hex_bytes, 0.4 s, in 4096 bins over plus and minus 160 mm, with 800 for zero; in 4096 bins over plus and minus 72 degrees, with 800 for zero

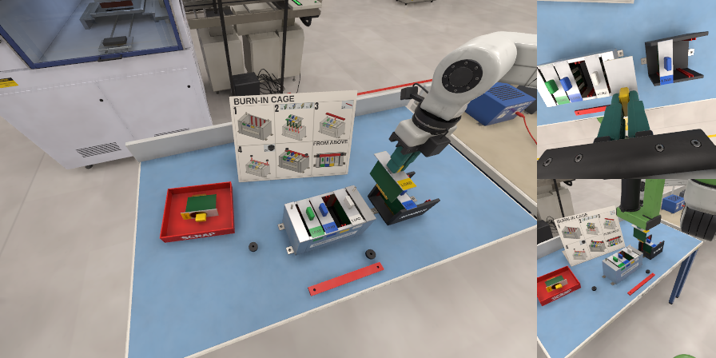R 305 380 319, 0 100 0, 96 0 29, 11. Base. Camera 649, 0 81 59, 100 0 0

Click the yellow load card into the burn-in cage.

7FC36785A800800800FFC800800800
